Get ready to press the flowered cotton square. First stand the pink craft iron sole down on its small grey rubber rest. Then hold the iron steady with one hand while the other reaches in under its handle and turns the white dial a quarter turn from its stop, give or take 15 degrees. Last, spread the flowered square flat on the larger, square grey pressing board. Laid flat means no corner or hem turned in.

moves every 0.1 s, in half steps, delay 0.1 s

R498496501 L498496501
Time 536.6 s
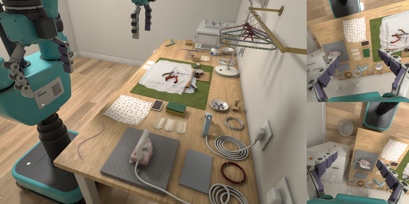C536 R435561346500600500531500595116e346472399 L488552429500600500531500595116e391476476

R498500501 L498500501
R498510501e503514498 L498510501e503516498
R498526501e503530498 L497526502e503530498
R499542503e503544498 L497542502e503546498
R499554503e505550497 L498554501e503552498
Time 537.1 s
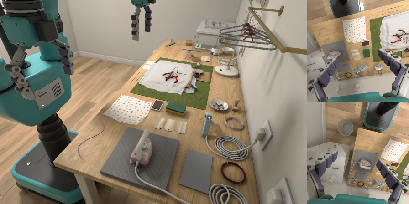C536 R435564346500600500531500595116e346475399 L487555429500600500531500595116e391480476

R498558504e505552497 L499558503e506554498
R497554502e505552497 L499554503e505554497
R498550501e503552498 L499550503e503554498
R498546501e503552498 L498548501e503552498
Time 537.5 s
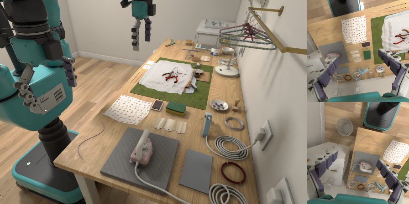C536 R435574346500600500531500595116e346485399 L488565429500600500531500595116e392489476

R498548501e503552498 L498548501e503552498
R498548501e503552498 L498548501e503552498
R498546501e503552498 L498546501e503552498
R498546501e503552498 L497548502e503552498
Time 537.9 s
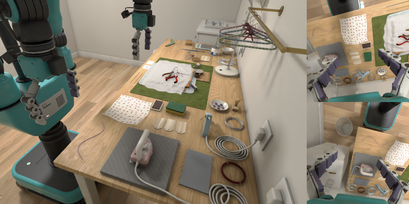C536 R435583346500600500531500595116e347493399 L488574429500600500531500595116e392498476

R498546501e503552498 L497546502e503552498
R498548501e503552498 L498548501e503552498
R498546501e503552498 L498546501e503552498
R498540501e502552499 L498542501e503552498
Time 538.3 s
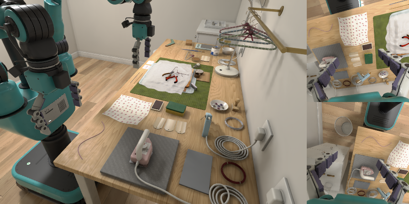C536 R435592346500600500531500595116e347502399 L487583429500600500531500595116e392507476

R498530501e498546501 L498530501e502548499
hold
hold
hold
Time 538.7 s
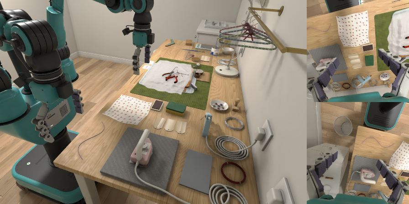C536 R435597346500600500531500595116e346508399 L488588429500600500531500595116e392513476

hold
hold
hold
R505500504501506497500 L501502497498502497500
R512500507502512496460 L503506493496504493460
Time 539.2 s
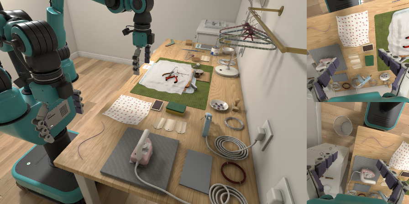C536 R435597346500600500532500595116e346508399 L488588429500600500531500595116e391513476

R524504511503522493460 L508516483491506487460
R535506513505532490460 L512522474487508480460
R550510515507544486460 L516532461482512471460
R561512518508556483469 L519540452477514465460
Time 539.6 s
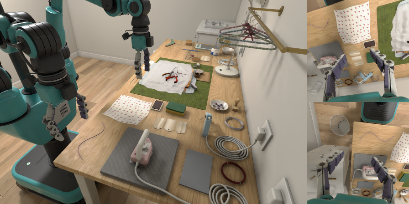C536 R441599348506600503548495588071e348508398 L490593425511599493536503593065e389512477

R570514519509562480500 L523546447475516461472
R573516522509566477500 L525548443475518457500
R575516523509566477500 L527548442475518457500
R575516523511568476500 L524546442472518456500
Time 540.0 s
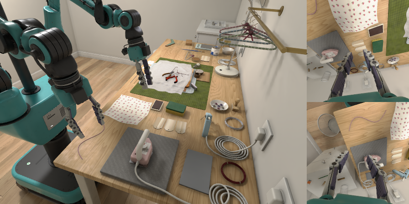C536 R454602352519598503576483562060e352509397 L494602415533592477546506588036e385511478

R575516523511568476500 L524546442473518458500
R576516522511568476500 L525546443473518458500
R575516521509566477500 L525546443473518458500
R575514521509566477500 L525546443473518458500
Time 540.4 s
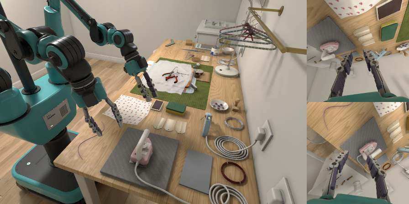C536 R467606355532595499592469525060e356510396 L499610404551576459557506582036e388512475

R573514522509566477500 L524544444473518458500
R568514521510564479500 L520542447476518459500
R560512519509556480500 L517538453479516464500
R550508515508546483500 L514530463482512471500
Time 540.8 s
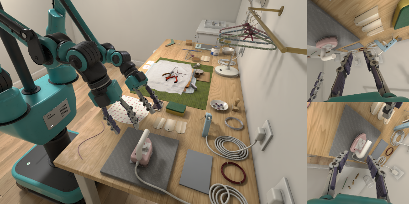C536 R480609359541591490590458488060e361511396 L503618395562554443567502574036e400518468

R535504511506532487500 L510522475487508480500
R523502506503522491500 L506512484491506487500
R510500505502512496500 L502506492
L501500497498502497500
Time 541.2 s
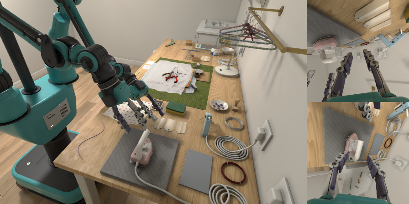C536 R485610360544588485584453472060e364512397 L505622391564544437570500571036e407522464

hold
hold
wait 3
R498494501 L497494499
hold
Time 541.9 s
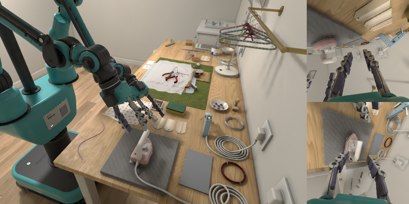C536 R485610360544588485584453471060e364512397 L505622391564544437570500571036e407523464

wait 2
L498496501
hold
R498498501500500500484
R502506499
R508518497
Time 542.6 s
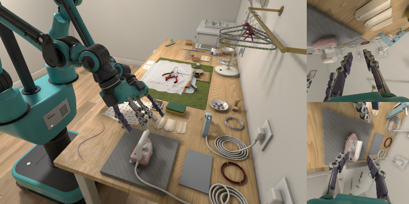C536 R486610360544588485584453471060e364512396 L505622391564544437570500571036e407522464

R517534494499498498500
R523546492
R521544491500498500500
R516534495
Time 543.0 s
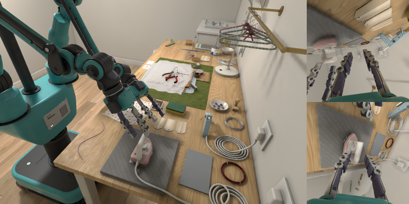C536 R489617359545588485584453472044e371515395 L505622391564544437570500571036e407522464

R508518497
hold
hold
R498496501500500500460
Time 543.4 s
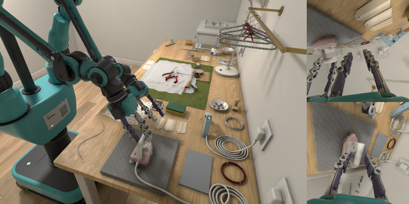C536 R490620358545588486584453472044e373516394 L505622391564544437570500571036e407522464

R498496501500500500460
R498496501500500500460
hold
R498496501500500500471
hold
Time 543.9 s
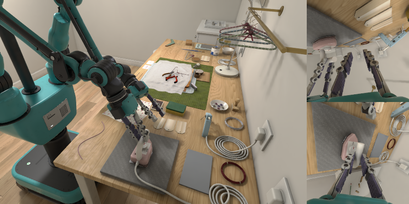C536 R490620358544588486584453472020e373516394 L505622391564544437570500571036e407522464

hold
R498484501
R498472501
R498462501
R498460501
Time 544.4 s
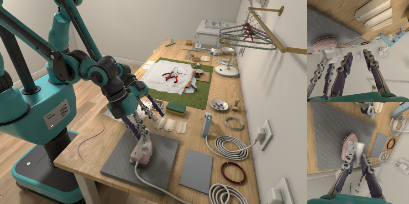C536 R491618358544589486584454472020e372515394 L505622391564544437570500571036e407522464

R498468501
hold
hold
R497494502
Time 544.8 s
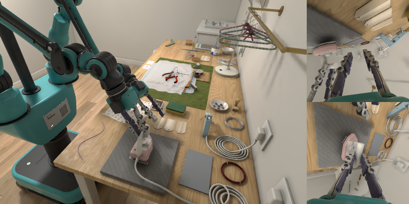C536 R491614358544589486584454472020e370515395 L505622391564544437570500571036e407522464

hold
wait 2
R511494498 L500498493500496500500
R525494494 L504500483500492500500
R552494488 L506502465499486498500
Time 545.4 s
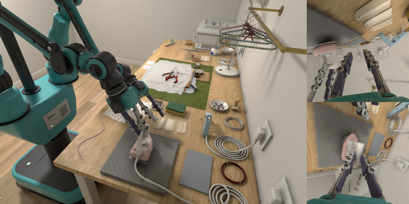C536 R491614358544589486584454472020e372515394 L505622390565544438569500572036e407523463

R574494481499500498500 L509502451499478498500
R590494478 L510502439498474497500
R595494474499502498500 L513502435498470497500
R598494475 L512502433498470497500
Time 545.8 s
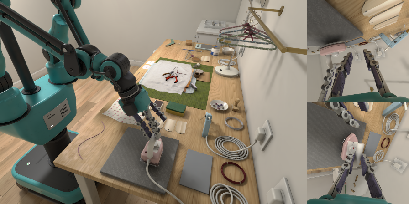C536 R505614355544589486584454472020e383522391 L507623381572543446560500580036e406526456

R599492477 L512502433498470497500
R599492477498502497500 L512502433498470494500
R598494475 L513502435498468494500
R598494475 L513502435497468495500
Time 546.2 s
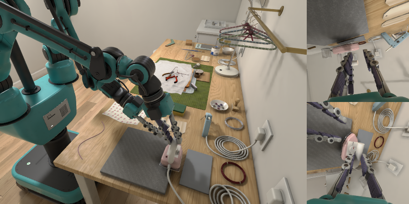C536 R522614350543589485584454471020e397533388 L510624369582541460544499590036e406532445

R594498475 L513500435497468495500
R576506482499502498500 L513502435498470497500
R556516488 L515504438498470497500
R530524495 L519506445498470497500
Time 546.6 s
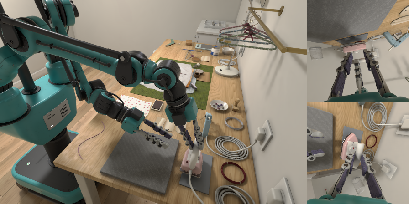C536 R538615346543589484584454470020e408548385 L513626357589539475527500596036e406540435

R513528499 L527510454498472497500
R501524502 L537514465499474498500
R499516503 L542518473499476498500
R498508504 L545518478500476500500
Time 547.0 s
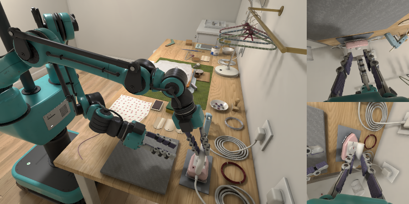C536 R541621345544588484583453470020e410551384 L518628349592538491510500599036e408552426

R498502504 L543518482500478500500
L535514487500484500500
L523508492499490498500
R499498503 L512502497499494498500
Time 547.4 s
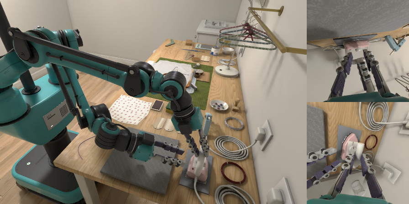C536 R541622345544588484583453470020e410551384 L525632346592538502498500600036e412564422

hold
hold
hold
hold
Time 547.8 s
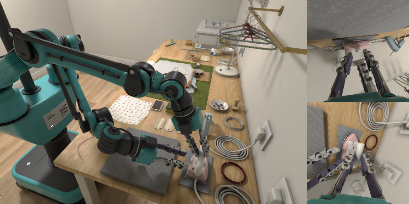C536 R541622345544588484583453470020e410552384 L526632345593537504496500600036e412566421

hold
L499496503
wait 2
L509496503
L519498504
L532500506
L539500506
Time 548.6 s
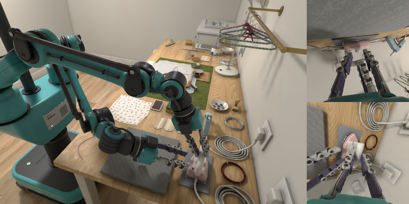C536 R541622345544588484583453470020e410552384 L529632345593537504496500600036e413567421

L541498505
L538496504
L533496503
L529496505
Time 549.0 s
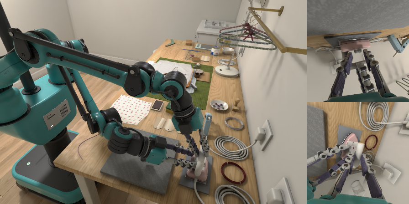C536 R541622345544588484583453470020e410552384 L536633346593538504496500600036e416572422

L521496503
L516496502
L510496501
hold
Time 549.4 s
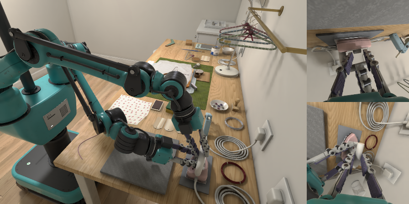C536 R541622345544588484583453470020e410552384 L539633346593538504496500600036e418575422

hold
L499496503500500500464
hold
hold
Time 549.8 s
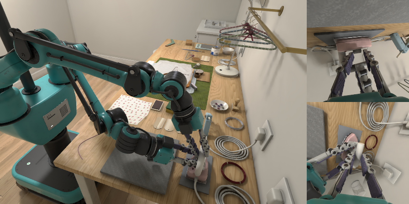C536 R541622345544588484583453470020e410552384 L540633346593538504496500600036e418575422

hold
hold
hold
L499498503502502499500
L500498504502516499500
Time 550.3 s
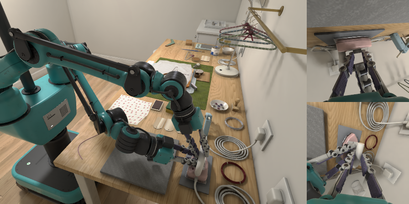C536 R541622345544588484583453470020e410552384 L540633346593538503496500600025e418575422

L500498504500530500500
L502498506500540500500
L502498506500542500500
L502498506501544502500
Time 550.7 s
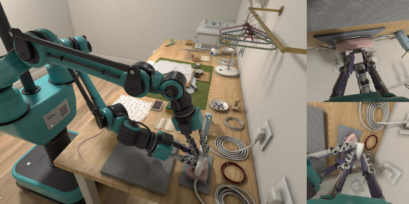C536 R541622345544588484583453470020e410552384 L540633347592537487514500599025e419564428

L502498506501544502500
L502498506500544500500
L500500504500542500500
L500500504500542500500
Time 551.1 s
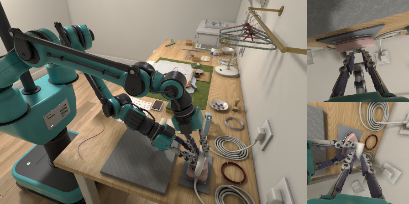C536 R541622345544588483583453470020e410552384 L540633348584538462541500591025e422557435

L502500503500542500500
L503500505500542500500
L503500505500542500500
L503500505500542500500
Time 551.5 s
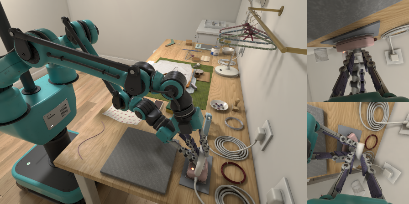C536 R541622345544588483583453470020e410552384 L541633348572538441563500577025e426555441

L505500504500544500500
L504500502502544499500
L504500502502544499500
L504500502502544499500
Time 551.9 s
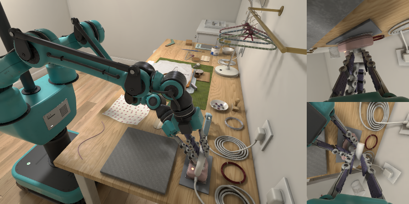C536 R541622345544588483583453470020e410552384 L541633349553537424582500557025e432558447

L504500502502544499500
L504500500502544499500
L504500500502544499500
L504500500500544500500
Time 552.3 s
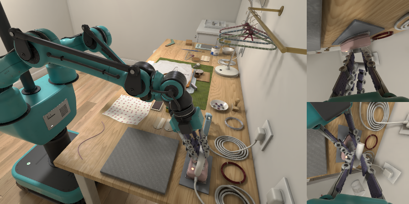C536 R541622345544588483583453470020e410552384 L542632349531537413594500533025e438568451

L504500500500542500500
L502500499500528500500
hold
L497500499
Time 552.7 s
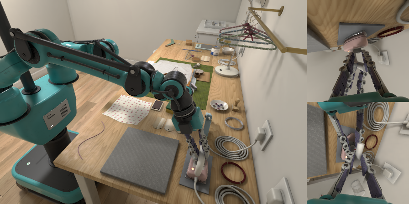C536 R541622345544588483583453470020e410552384 L543632350510538408599500511025e443581452

hold
hold
L498496501
hold
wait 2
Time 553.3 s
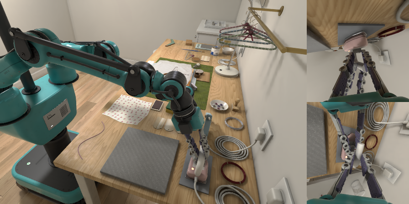C536 R541622345544588483583453470020e410552384 L543632350510538408599500511025e443581452

L498496501500500500512
hold
hold
hold
hold
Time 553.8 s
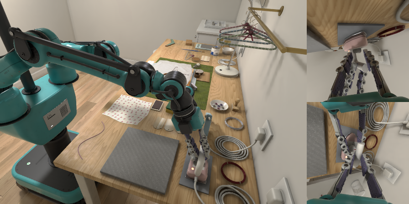C536 R541622345544588483583453470020e410551384 L543632350510538408599500511037e443581452

L498498504500498500500
R499500503502498499530 L495500508500494500500
L492498517499486498500
L487496525499478498500
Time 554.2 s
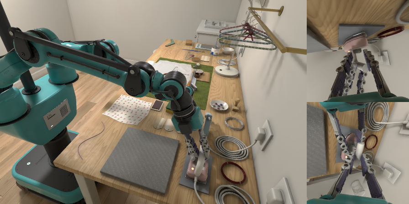C536 R541622345544588484583453470020e410551384 L542633351514537408599500515037e442576452

L481492536500470500500
R497496499500500500500 L473488546501464502500
R493490500 L463482557505460504500
R491482504 L456478564509460506492
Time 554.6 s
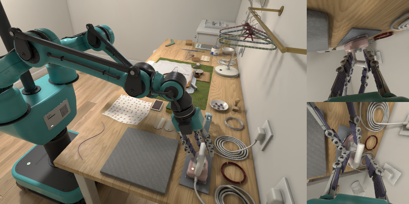C536 R541622346544588484583453470050e410551384 L539632358532538413594501534037e436558454

R482470509 L450474577516462514500
R474456515500496500478 L445470592523466521500
R459450529498488504500 L443466608529468531500
R447448546495476508500 L441466619535470537500
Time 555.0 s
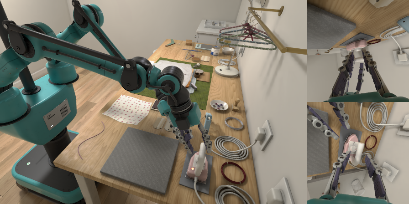C536 R537616348544588485584453472042e406545386 L529627373544551426584505554029e424538459

R433456567494462513500 L440466624539470542500
R424466585494450516500 L437468628540470543500
R419480592491442520500 L439474630540470543500
R417492596492438522500 L439480630541472542500
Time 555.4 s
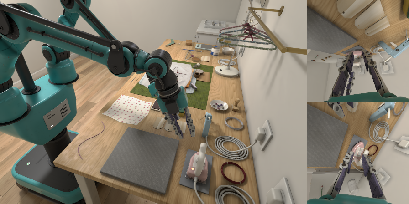C536 R525610361540591492592460498028e397533390 L518622394539576448571511570029e411524467

R417506594491436523500 L439488630541472542500
R419516592492434524500 L437494628540472543500
R423522590492434524500 L437500628540470543500
R424524589492434524500 L437502628540470543500
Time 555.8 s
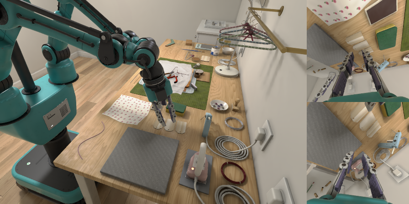C536 R511613377529596500589473536028e390526395 L507621417524593473555509583029e404519472

R423526588491434523500 L442502621538472540500
R421526589491434523500 L445500607535476537500
R420526587491434523500 L459500584528482529500
R423526588492436524500 L470498560521488522500
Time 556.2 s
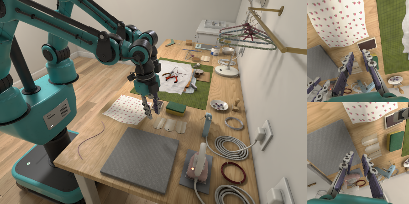C536 R497617392516599503571487570028e386523400 L498622436506600495541502591029e404518474

R428524580491440523500 L483498532511492514500
R437520572492446522500
R449514554494458516500
R464510540496470512500 L498496501
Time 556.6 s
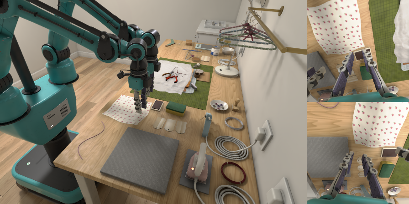C536 R486622405503600501545498589028e385522404 L496623440500600500537500593029e405519474

R478506521499482506500
R489500509
R497498502501498502500
R498496501
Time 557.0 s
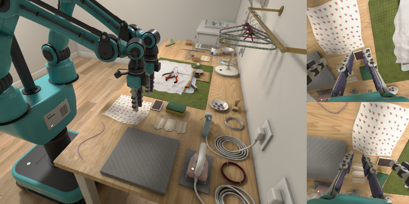C536 R483623407501600500538500593028e384521405 L496623440500600500537500593029e405519474

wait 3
L497498499
L496498498
hold
hold
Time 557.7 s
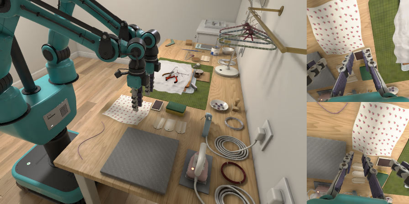C536 R483623407500600500538500592028e385522406 L496623440500600500538500593029e405519474

hold
R497508499 L498506501
R497520499 L497520502
R496542500500498500500 L497540502
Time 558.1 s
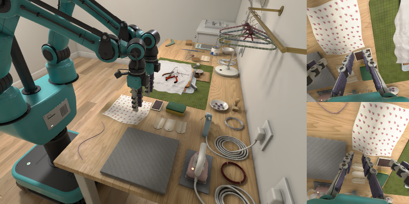C536 R483624407500600500538500592028e385522406 L496624440500600500538500593029e405519474

R497558502 L497558502
R495570503 L496568505500498500500
R495570503500498500500 L496570505
R496556500 L496556505
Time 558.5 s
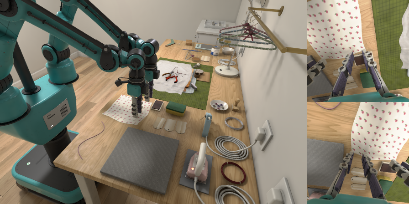C536 R483636408500600500537500593028e390525406 L495636440500600500537500593029e410522472

R496538500 L497540502
R497520499 L497520502
hold
hold
